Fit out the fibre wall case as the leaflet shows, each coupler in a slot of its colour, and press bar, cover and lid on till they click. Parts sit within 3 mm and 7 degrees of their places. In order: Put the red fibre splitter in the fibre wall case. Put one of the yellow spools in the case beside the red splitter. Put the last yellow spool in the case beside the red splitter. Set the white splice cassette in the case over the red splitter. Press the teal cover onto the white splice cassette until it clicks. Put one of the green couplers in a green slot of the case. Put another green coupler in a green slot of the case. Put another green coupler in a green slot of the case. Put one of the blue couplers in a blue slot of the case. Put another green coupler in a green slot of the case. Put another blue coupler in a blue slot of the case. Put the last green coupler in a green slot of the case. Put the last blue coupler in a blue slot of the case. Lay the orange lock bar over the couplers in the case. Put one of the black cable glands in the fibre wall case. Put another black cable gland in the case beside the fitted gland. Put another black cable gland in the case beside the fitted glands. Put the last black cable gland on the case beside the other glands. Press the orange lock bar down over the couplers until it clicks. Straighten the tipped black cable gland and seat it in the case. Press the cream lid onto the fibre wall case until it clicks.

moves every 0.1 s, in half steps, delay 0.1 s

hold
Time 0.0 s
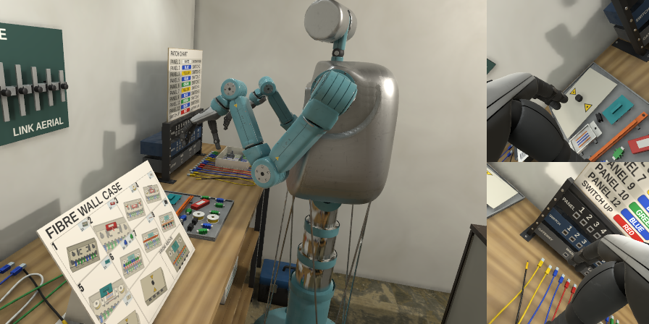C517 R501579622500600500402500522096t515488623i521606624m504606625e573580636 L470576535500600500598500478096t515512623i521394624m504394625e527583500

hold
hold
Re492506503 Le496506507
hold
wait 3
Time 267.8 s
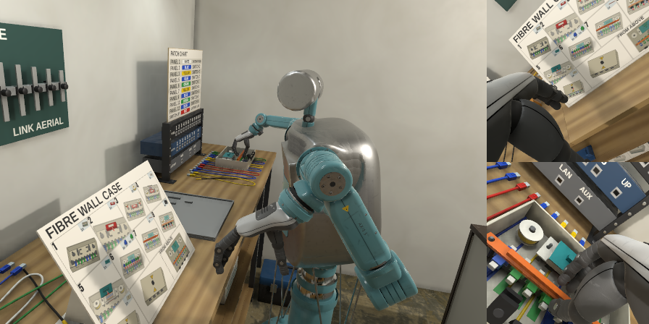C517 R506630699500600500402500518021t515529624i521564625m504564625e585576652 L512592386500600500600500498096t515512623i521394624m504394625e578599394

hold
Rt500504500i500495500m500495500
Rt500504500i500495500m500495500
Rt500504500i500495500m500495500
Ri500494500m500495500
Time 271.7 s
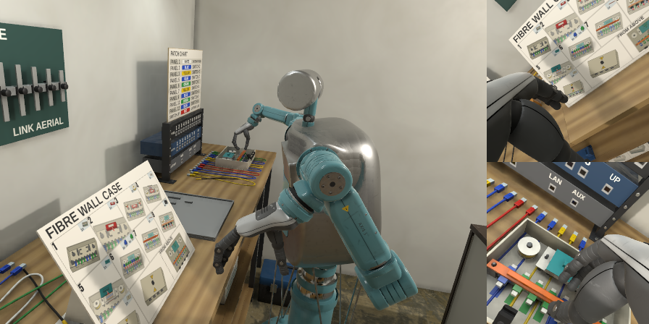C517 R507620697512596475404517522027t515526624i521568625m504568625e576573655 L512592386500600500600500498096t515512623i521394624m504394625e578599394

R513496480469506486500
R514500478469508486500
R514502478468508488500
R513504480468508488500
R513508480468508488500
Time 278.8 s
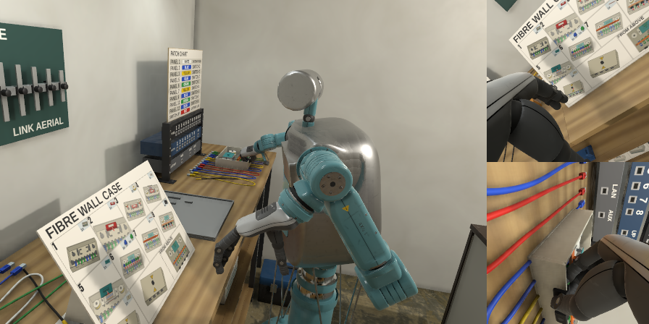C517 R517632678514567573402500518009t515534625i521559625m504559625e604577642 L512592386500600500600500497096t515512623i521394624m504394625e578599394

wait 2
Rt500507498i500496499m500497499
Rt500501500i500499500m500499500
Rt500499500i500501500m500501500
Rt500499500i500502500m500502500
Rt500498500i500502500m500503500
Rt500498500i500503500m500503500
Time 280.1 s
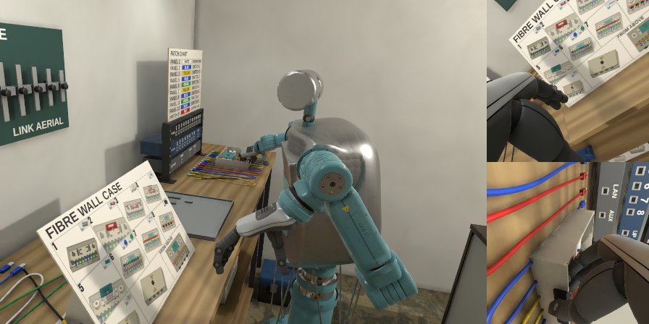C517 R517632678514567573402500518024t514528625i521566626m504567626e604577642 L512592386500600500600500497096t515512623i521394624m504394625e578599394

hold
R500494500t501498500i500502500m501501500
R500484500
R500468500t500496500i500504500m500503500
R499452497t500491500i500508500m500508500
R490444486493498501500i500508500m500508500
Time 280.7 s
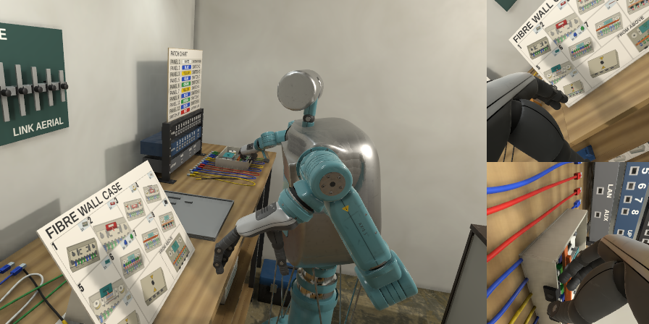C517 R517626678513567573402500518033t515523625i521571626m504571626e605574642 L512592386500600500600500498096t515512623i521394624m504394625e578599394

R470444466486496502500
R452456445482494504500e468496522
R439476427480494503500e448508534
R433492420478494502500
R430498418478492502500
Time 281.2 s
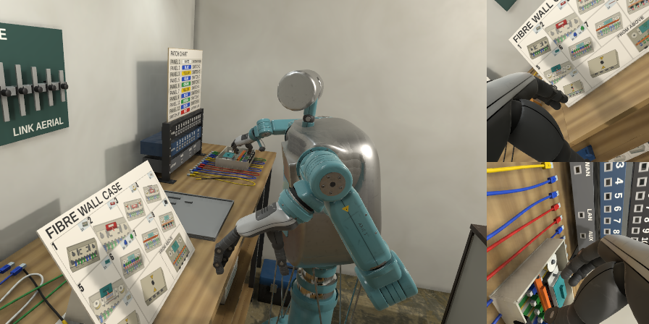C517 R507617664509577563401500514044t515518625i521576626m504576626e599573646 L512592386500600500600500498096t515512623i521394624m504394625e578599394

R430498418478492502500
R430498418478492504500
R430498418478492504500
R430498418478492502500
R430498418477492501500
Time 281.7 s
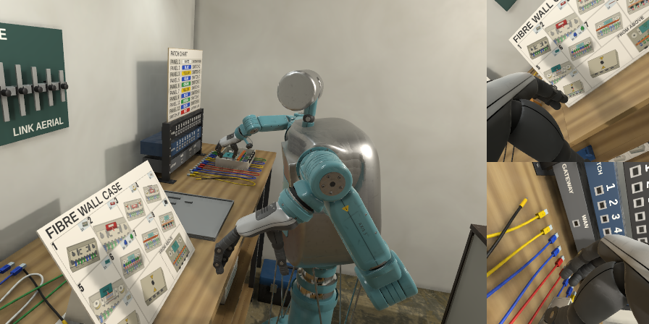C517 R486617640502589546400500506044t515518625i521576626m504576626e571571656 L512592386500600500600500498096t515512623i521394624m504394625e578599394

R431498416477492501500
R430498418477492501500
R430500418478492500500
R430500418478494500500
R430500418478494502500e412486483
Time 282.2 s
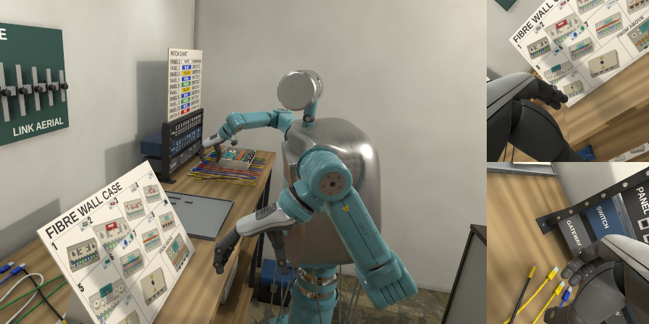C517 R470617620501596529400501500044t515518625i521576626m504576626e551570656 L512592386500600500600500498096t515512623i521394624m504394625e578599394

R430498418478492502500
R429498420478492500500
R430500418478492500500
R430500418478492500500
R430498418479494501500
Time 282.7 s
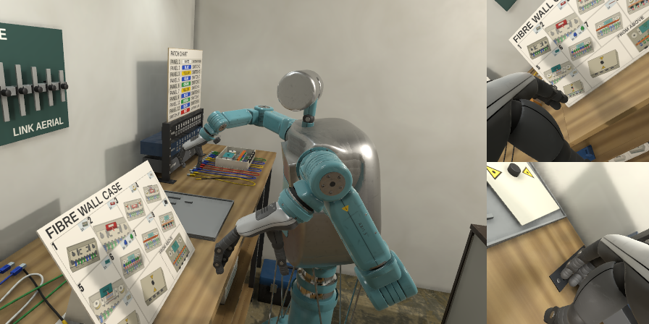C517 R449617595500600507400501492044t515518625i521576626m504576626e524567647 L512592386500600500600500498096t515512623i521394624m504394625e578599394

R430500418486496502500
R429500416493496501500e421496440
R430500414e421492432
R430500414e424494424
R431500416499500502500e428500417
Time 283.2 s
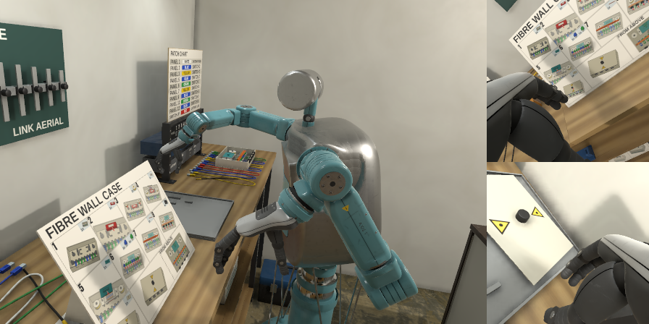C517 R431617573501600500401501490044t515518625i521576626m504576626e503566630 L512592386500600500600500498096t515512623i521394624m504394625e578599394

R429500416e438502416
R429500416e443502407
R431500416e448504401
R430500418e455504395
R437512426
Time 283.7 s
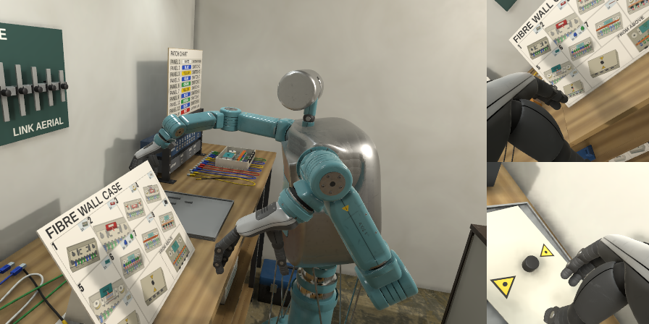C517 R413617550501600500401501490044t515518625i521576626m504576626e489567605 L512592386500600500600500498096t515512623i521394624m504394625e578599394

R447526438
R463538458
R480542478
R492536494
R497518501
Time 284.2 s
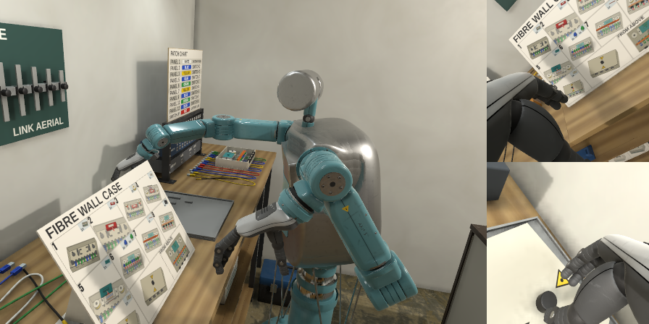C517 R405625540501600500401500490044t515518625i521576626m504576626e485571590 L512592386500600500600500498096t515512623i521394624m504394625e578599394

hold
hold
R499518502
R501534503
R502538501
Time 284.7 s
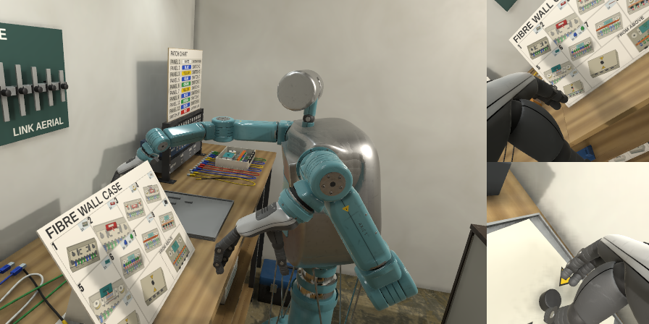C517 R404629541500600500401500490044t515518625i521576626m504576626e485573590 L512592386500600500600500498096t515512623i521394624m504394625e578599394

R500530500
R500518500
R500506500
hold
Rt500506500i500496500m500496500
Rt500508500i500494500m500494500
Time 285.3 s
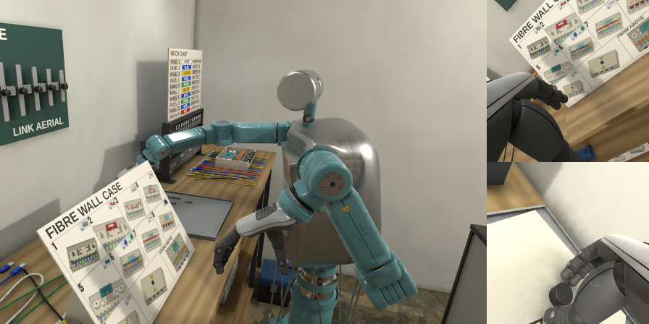C517 R404634541500600500401500490043t515518625i521576626m504576626e485577589 L512592386500600500600500498096t515512623i521394624m504394625e578599394

Ri500494500m500494500
Rt500506500i500494500m500494500
Rt500505500i500494500m500494500
Rt500505500i500494500m500494500
Rt500500499i500494499m500494499
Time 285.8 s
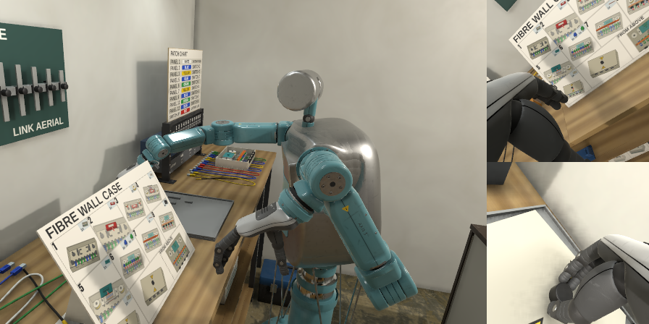C517 R405634541500600500401500490026t515527625i521567626m504567626e485577589 L512592386500600500600500498096t515512623i521394624m504394625e578599394

Rt500502499i500498499m500498499
Rt500508498i500496499m500498499
Rt501515497i500494499m500498499
Rt501516496i500492498m500496498
hold
Ri499491497m500494498
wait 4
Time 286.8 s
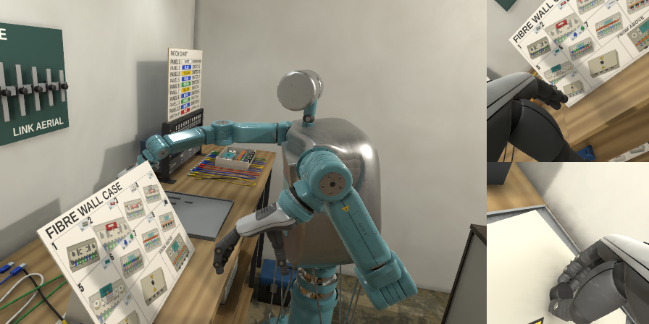C517 R404634541500600500401500490021t515529625i521564625m504564626e485577589 L512592386500600500600500498096t515512623i521394624m504394625e578599394

hold
R497498501
hold
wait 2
R503474499
R504446500e498466508
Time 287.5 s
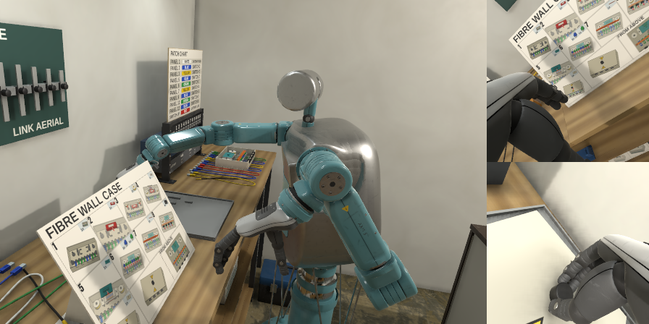C517 R404634541500600500401500490021t515529625i521564625m504564626e485576589 L512592386500600500600500498096t515512623i521394624m504394625e578599394

R521424504e503452529
R544420507500502500500e508450549
R573434511e514458568
R596456514e522468579
R609478516501502498500e527478577
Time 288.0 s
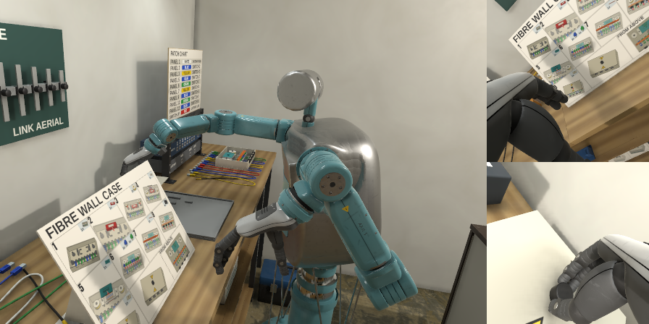C517 R413617542499600500400499491021t515529624i521564625m504564626e487567599 L512592386500600500600500497096t515512623i521394624m504394625e578599394

R614492519e530484572
R613498521
R612500527499502497500
R606498539
R599498556501502498500
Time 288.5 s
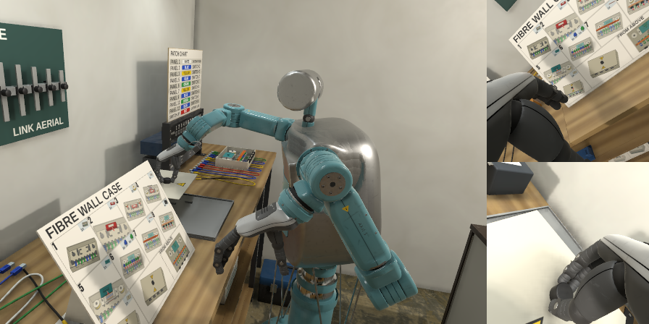C517 R444615548499600500400499492021t515529624i521564625m504564626e497563621 L512592386500600500600500497096t515512623i521394624m504394625e578599394

R585500574e560496579
R572500587e573498581
R557500598499502497500e589504585
R545500605e601510582
R537500610501502498500e609512573
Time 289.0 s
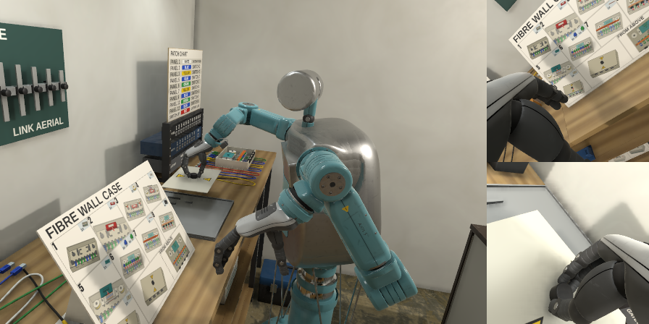C517 R462614567499600500400499493021t515529624i521564625m504564626e512564638 L512592386500600500600500497096t515512623i521394624m504394625e578599394

R532500611e614512562
R530500611
R533498610500502500500
R533500610
R532500611
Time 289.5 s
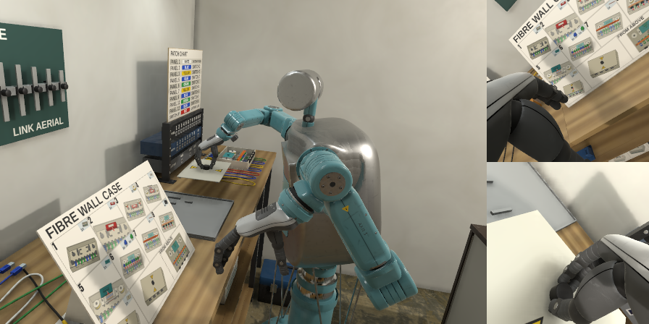C517 R471614596499600500400499495021t515529624i521564625m504564626e542568654 L512592386500600500600500497096t515512623i521394624m504394625e578599394

R530498611501502498500
R531498609
R531500609e586516495
R532498611502502501500e578516489
R531498609e567516488
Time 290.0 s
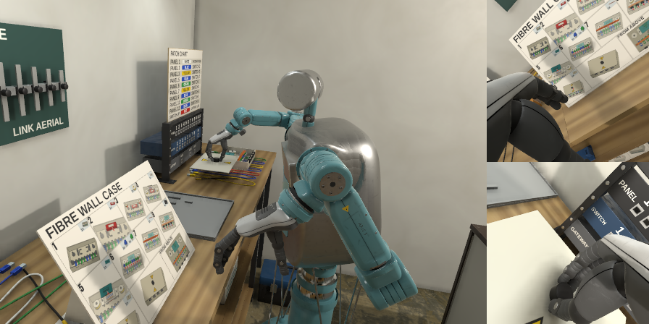C517 R480615628500600500400500496021t515529624i521564625m504564626e574573655 L512592386500600500600500498096t515512623i521394624m504394625e578599394

R531498609e549510487
R531500609501502498500e540508489
R532498611e527508492
R533498610
R531498609500502500500
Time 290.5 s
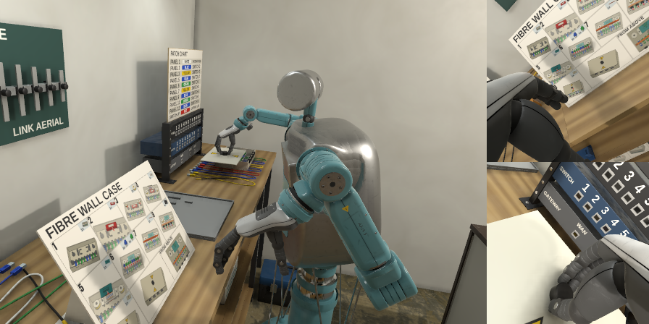C517 R488614657500600500400500498021t515529624i521564625m504564626e584575653 L512592386500600500600500497096t515512623i521394624m504394625e578599394

R531500609
R531500609502502501500
R531502609503502499500e484506505
R530504606
R527508595
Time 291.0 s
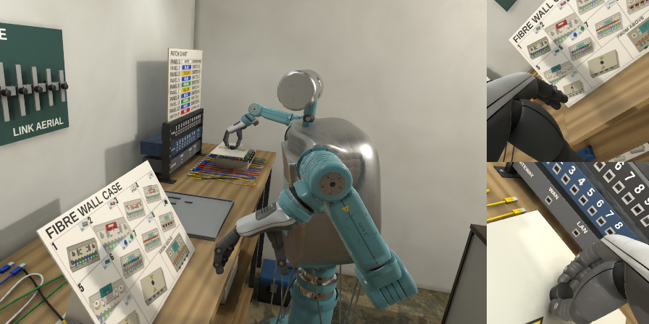C517 R496615682500600500400500499021t515529624i521564625m504564626e583575653 L512592386500600500600500497096t515512623i521394624m504394625e578599394

R524516580502502501500
R514526555
R508530531
R504520513
hold
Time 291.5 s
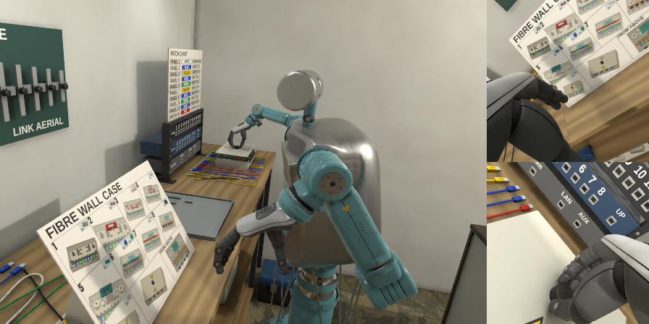C517 R501620700499600500400499500021t515529624i521564625m504564626e576575655 L512592386500600500600500498096t515512623i521394624m504394625e578599394

R500500500
hold
hold
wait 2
R501498498
hold
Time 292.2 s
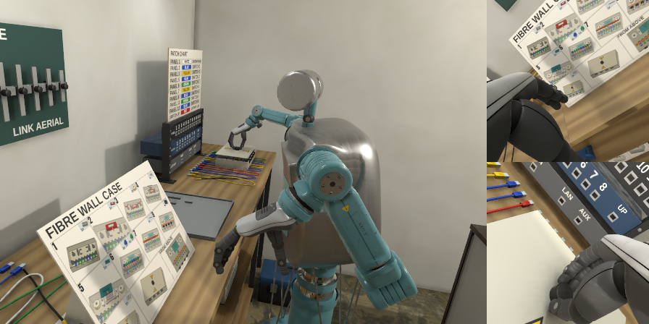C517 R501621701499600500400499500021t515529624i521564625m504564626e576575655 L512592386500600500600500498096t515512623i521394624m504394625e578599394

hold
hold
R501510498500498500500
R501518498
R500520500500498500500
R500516500
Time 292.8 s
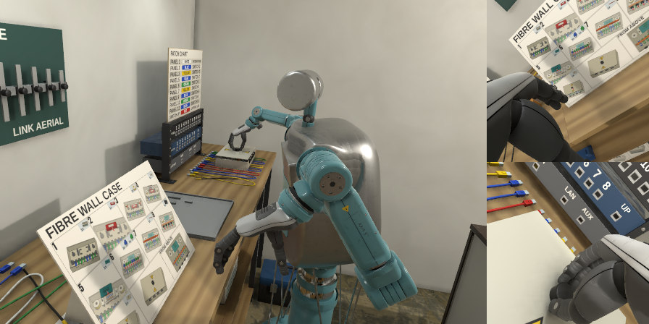C517 R501624701500600500400500499021t515529624i521564625m504564626e576575654 L512592386500600500600500498096t515512623i521394624m504394625e578599394

R500508500
R500502500
hold
hold
R500508500
R500516500
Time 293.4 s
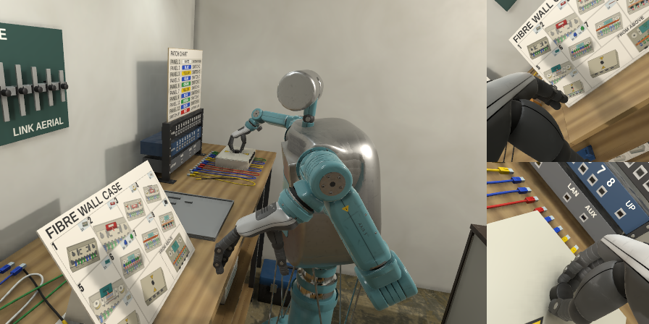C517 R501625701499600500400499499020t515529624i521564625m504564626e576576655 L512592386500600500600500497096t515512623i521394624m504394625e578599394

R500522500
R500528500
R502532501
R502534501
R502536501
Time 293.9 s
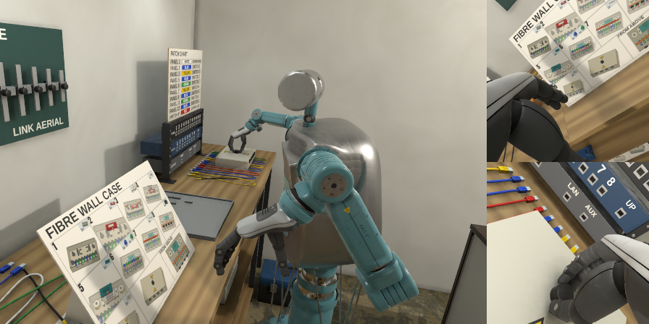C517 R501626701499600501400499499021t515528624i521564625m504564625e576575655 L512593386500600500600500497096t515512623i521394624m504394625e578599394

R502534501
R502526501500498500500
R502516501
R502506501
R502498501
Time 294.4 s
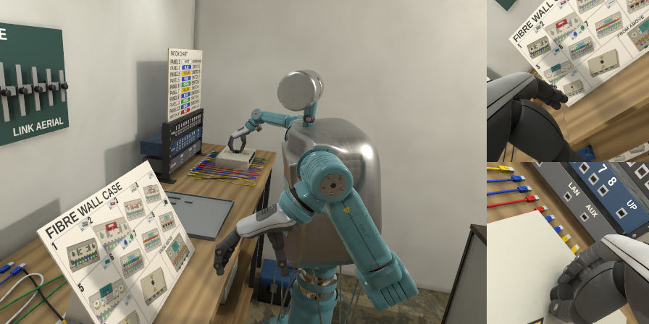C517 R501626701500600501400500498021t515528624i521563625m504564625e576575655 L512592386500600500600500498096t515512623i521394624m504394625e578600394

R500494500
R500492500
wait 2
R500498500t501511497i500493498m500496498
R500500500t500504499i500498499m500499499
Rt500499500i500501500m500501500
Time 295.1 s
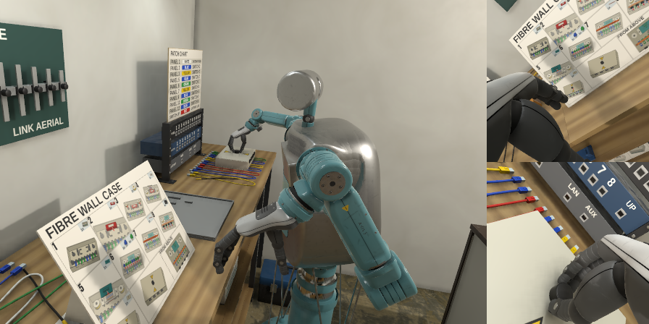C517 R501626701499600501400499498021t515528624i521564625m504564625e576575655 L512592386500600500600500498096t515512623i521394624m504394625e578599394

R500498500
R501482498t500499500i500501500m500501500
R501462498t500499500i500501500m500502500
R500440500t500495500i500505500m500505500
R500428500t500490500i500510500m500510500e495496502
R502418492m500509500e492496503
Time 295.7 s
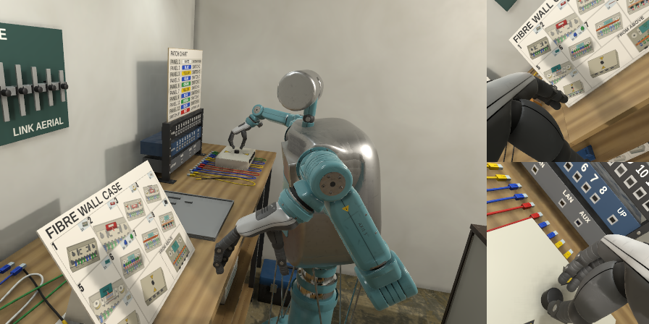C517 R501618701499600501400499498027t515525625i521567625m504568626e576574655 L512592386500600500600500498096t515512623i521394624m504394625e578599394

R505416482t500495500
R512432464
R519454447
R522476441
R519492447
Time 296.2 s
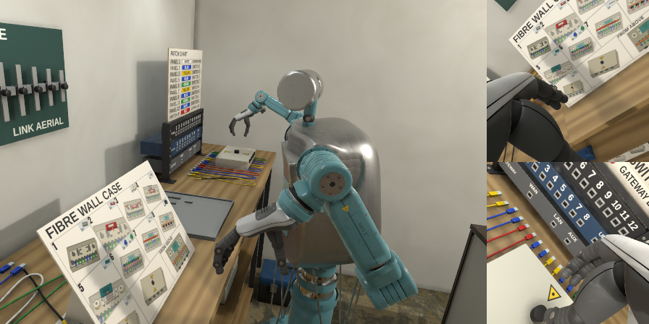C517 R503600694499600501400499498044t515517625i521576625m504576626e580574654 L512592386500600500600500498096t515512623i521394624m504394625e578599394

R510500467
hold
hold
hold
hold
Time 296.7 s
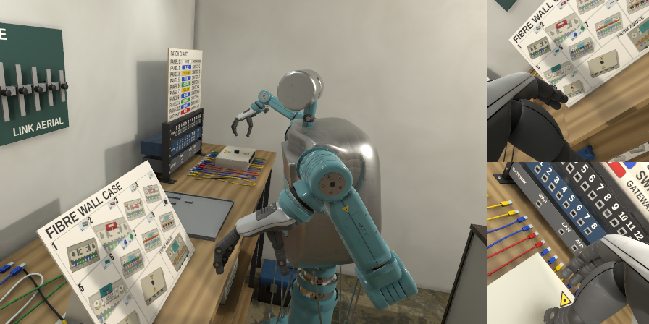C517 R506599686499600501400499498044t515517625i521576625m504576626e585575652 L512592386500600500600500498096t515512623i521394624m504394625e578599394

hold
hold
hold
hold
hold
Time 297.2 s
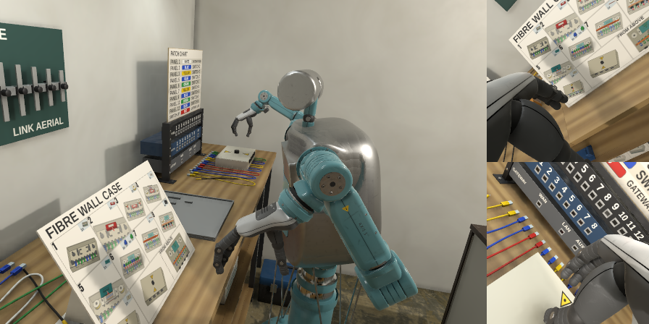C517 R506599686499600501400499498044t515517625i521576625m504576626e585575652 L512592386500600500600500498096t515512623i521394624m504394625e578599394

hold
hold
hold
hold
hold
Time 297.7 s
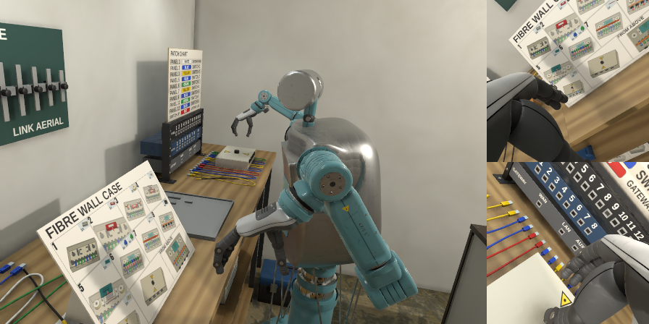C517 R506599686499600501400499498044t515517625i521576625m504576626e585575652 L512592386500600500600500497096t515512623i521394624m504394625e578599394

done
